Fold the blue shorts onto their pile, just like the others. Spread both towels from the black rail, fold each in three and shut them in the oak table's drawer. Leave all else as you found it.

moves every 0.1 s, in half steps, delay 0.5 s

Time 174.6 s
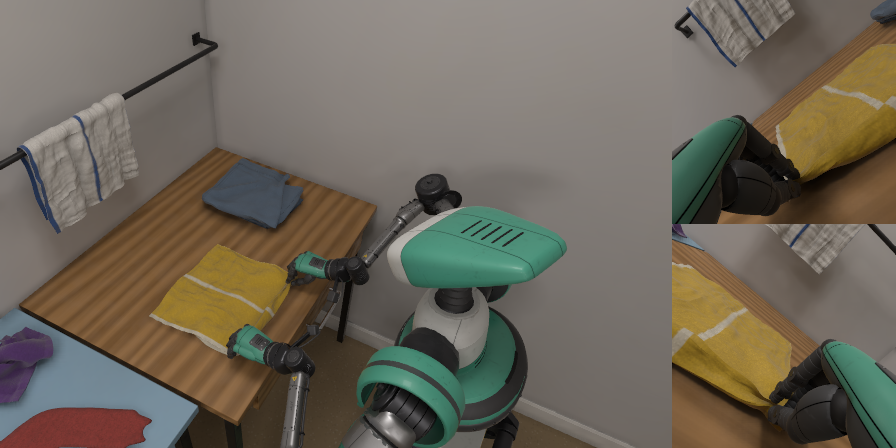C542 R491769477453587517419450531000t516538625i521553627m502548626r487547622l472550610e592715521 L464772424458587527573550454000t516461625i522449626m504450626r488453621l473451609e502744313

R508494496t499472501i499522498m501523499r501515498l502520499 L506494498t499529501i499478499m501481499r501483499
R506492496500500498500t500485500i500511498m501511499r501509499 L508492498498500498500t500516500i500487499r501491498l502490498
R506490498t500496500m500503500r501506499l501504499 L506490498t500504500i500496500l501496499
R506488498498500496500 L504488498498500496500m500499500
R502482498495500490500e498478502 L502480498496500492500l500499500
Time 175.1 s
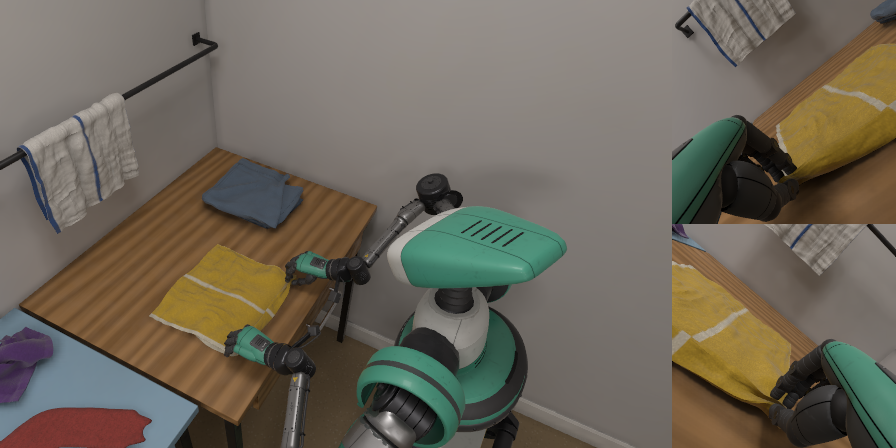C542 R492769477453587517419450530014t516535624i521563627m503563626r486565623l470566611e593715521 L464772423458587527573550454013t516464624i521438627m503434627r487435623l470434612e502744312

R498474500493500484500r500501500 L500474500491500486500
R498470500493500480500 L498472500489500483500
R498470500493500480500 L496470502489500481500
R488468505491500480500 L490466507489500481500
